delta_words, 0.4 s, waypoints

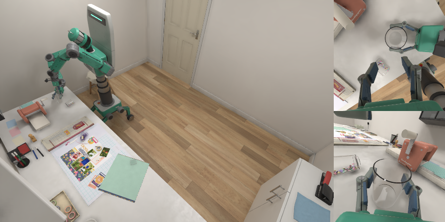R -1089 1296 1313, 9 17 -98, -100 0 -9, 64. L -1030 1196 1315, -10 99 -10, -33 6 94, 58. Base. Camera 2104, 5 73 68, 100 -7 0

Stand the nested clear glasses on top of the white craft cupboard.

R away 1 close 13 L right 47 down 6 near 2 tipnear 4 ccw 10 tipleft 8 open 8
